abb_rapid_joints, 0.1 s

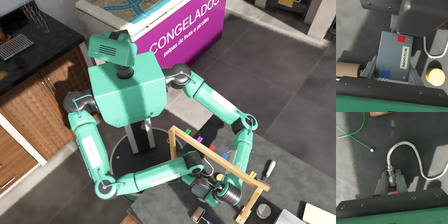R joints 71 -3 -81 87 -110 98 -124, 492 160 831, 1 1 -100, -51 86 0, 17. L joints 61 37 -62 86 -84 105 -102, 563 195 826, -43 -26 -86, -51 86 0, 60. Torso joints 561. Base. Camera 939 -43 2047, -58 15 -80, 32 94 -6
T_ROB_R: MoveAbsJ [71.0,-3.1,-81.1,86.7,-110.4,97.9,-124.1], vmax, fine, tool0;
T_ROB_R: g_MoveTo 17.1;
T_ROB_L: MoveAbsJ [61.0,37.3,-61.9,86.2,-83.9,104.8,-101.6], vmax, fine, tool0;
T_ROB_L: g_MoveTo 59.8;
Set_torso [561.3];
Set_base [0.0,0.0,0.0];

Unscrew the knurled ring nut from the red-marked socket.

T_ROB_R: MoveAbsJ [70.4,-2.4,-80.3,87.1,-109.7,97.0,-124.9], vmax, fine, tool0;
T_ROB_R: g_MoveTo 0.0;
T_ROB_L: MoveAbsJ [60.9,37.4,-61.9,86.5,-84.2,104.4,-101.5], vmax, fine, tool0;
T_ROB_L: g_MoveTo 49.8;
